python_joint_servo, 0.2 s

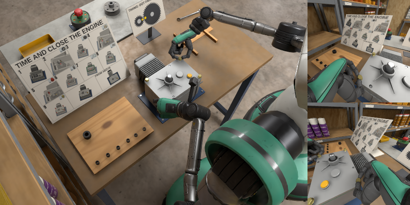R joints 53 31 -57 59 105 -67 -29, 516 -97 1004, -44 37 -82, 66 75 -1, 3, tips 18 34 107, 18 61 109, 6 43 74, -10 40 66, -21 39 59. L joints -5 25 -40 127 -25 -79 107, 391 90 1000, 43 -38 -82, -66 -75 0, 3, tips 18 -34 105, 18 -60 107, 6 -43 70, -10 -40 63, -21 -39 57. Torso joints 436. Base. Camera 5 471 1926, 39 -32 -87, -63 -78 0
right.servo_j([0.917, 0.534, -0.997, 1.024, 1.837, -1.166, -0.506])
right.gripper.move(0.003)
right.move_thumb(0.018, 0.034, 0.107)
right.move_index(0.018, 0.061, 0.109)
right.move_middle(0.006, 0.043, 0.074)
right.move_ring(-0.010, 0.040, 0.066)
right.move_little(-0.021, 0.039, 0.059)
left.servo_j([-0.090, 0.443, -0.695, 2.225, -0.444, -1.386, 1.869])
left.gripper.move(0.003)
left.move_thumb(0.018, -0.034, 0.105)
left.move_index(0.018, -0.060, 0.107)
left.move_middle(0.006, -0.043, 0.070)
left.move_ring(-0.010, -0.040, 0.063)
left.move_little(-0.021, -0.039, 0.057)
torso.move(0.436)
base.move(0.000, 0.000, 0.000)

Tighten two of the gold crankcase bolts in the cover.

right.servo_j([0.812, 0.688, -0.999, 1.310, 1.723, -0.889, -0.155])
right.gripper.move(0.000)
right.move_thumb(0.020, 0.051, 0.096)
right.move_index(0.022, 0.042, 0.097)
right.move_middle(0.006, 0.043, 0.071)
right.move_ring(-0.010, 0.040, 0.063)
right.move_little(-0.020, 0.039, 0.056)
left.servo_j([-0.074, 0.626, -0.644, 2.257, -0.174, -1.159, 1.711])
left.gripper.move(0.000)
left.move_thumb(0.019, -0.039, 0.103)
left.move_index(0.019, -0.052, 0.104)
left.move_middle(0.006, -0.043, 0.068)
left.move_ring(-0.010, -0.040, 0.061)
left.move_little(-0.021, -0.040, 0.055)
